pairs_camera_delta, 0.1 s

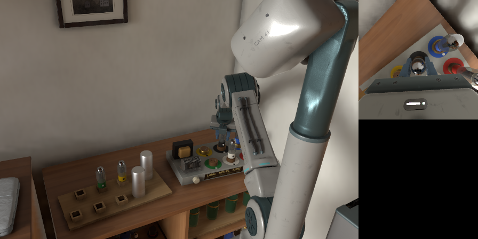R 195 78 1528, 5 64 77, 98 12 -16, 35. Base. Camera 921, 3 -87 -50

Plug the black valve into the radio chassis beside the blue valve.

position x=+0 y=-1 z=-2 rotation rx=-0.5 ry=-0.1 rz=-0.1 grip=-35 | base forward=+0 left=+0 turn_left=+0.0
